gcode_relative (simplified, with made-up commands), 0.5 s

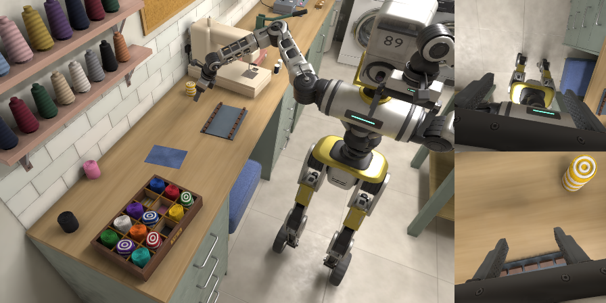R 35 -724 118, 2 -39 -92, -98 -21 7, 73. L 267 83 482, 0 0 -100, 0 -100 0, 110. Base. Camera 1021 55 993, -60 -37 -71, -54 84 1

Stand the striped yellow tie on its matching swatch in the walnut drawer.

T1 G91 G1 X-73.9 Y-90.0 Z-0.2 A-6.8 B-3.5 C-16.9 S72.7
